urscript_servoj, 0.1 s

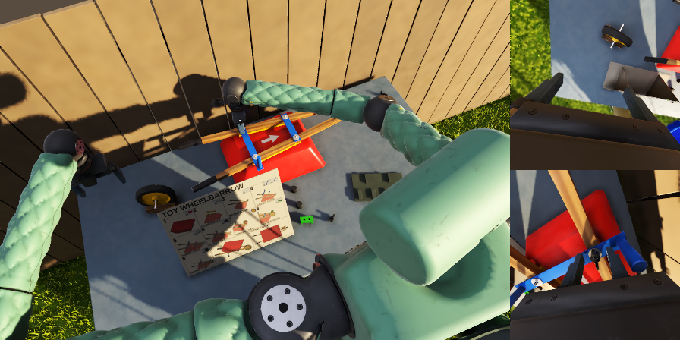R joints 63 10 -72 73 -120 93 163, 854 115 159, 0 0 -100, 97 -25 0, 42. L joints 87 85 -85 111 90 -92 26, 629 602 403, 0 0 -100, 0 -100 0, 110. Torso joints 793. Base. Camera -5 283 1303, 49 -11 -87, -35 -93 -8
servoj([1.0914, 0.1694, -1.2570, 1.2789, -2.0929, 1.6233, 2.8425]) # right
rq_move(159) # right
servoj([1.5125, 1.4886, -1.4751, 1.9387, 1.5727, -1.6037, 0.4496]) # left
rq_move(0) # left
set_torso([0.793])
set_base([0.000, 0.000, 0.0000])

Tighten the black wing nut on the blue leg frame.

servoj([1.1282, 0.1788, -1.2990, 1.2856, -2.0461, 1.6079, 2.5033]) # right
set_base([0.000, 0.000, -0.0001])
